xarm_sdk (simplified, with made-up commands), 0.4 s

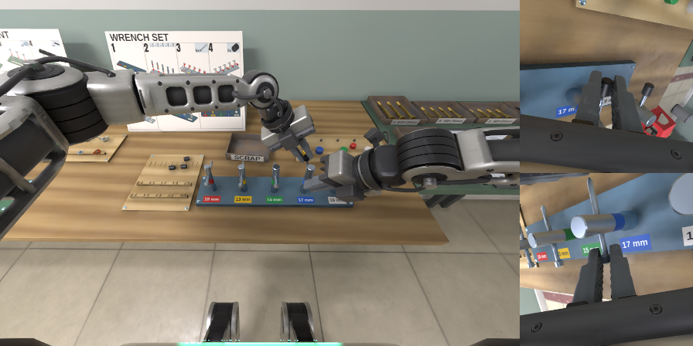R 370 -118 81, 35 50 -79, -1 -85 -53, 9. L 463 -116 86, -1 -57 -82, -1 -82 57, 12. Base. Head 0 50. Camera 117 0 427, 64 0 -77, 0 -100 0
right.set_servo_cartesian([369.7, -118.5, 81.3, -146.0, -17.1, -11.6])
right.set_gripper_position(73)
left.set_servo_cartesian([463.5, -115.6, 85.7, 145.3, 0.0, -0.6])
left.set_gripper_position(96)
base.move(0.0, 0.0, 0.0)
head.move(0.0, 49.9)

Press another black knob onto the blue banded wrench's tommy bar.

right.set_servo_cartesian([369.7, -118.6, 81.4, -146.0, -17.0, -11.6])
right.set_gripper_position(3)
left.set_servo_cartesian([459.8, -115.2, 84.8, 145.4, 0.1, -0.5])
left.set_gripper_position(3)
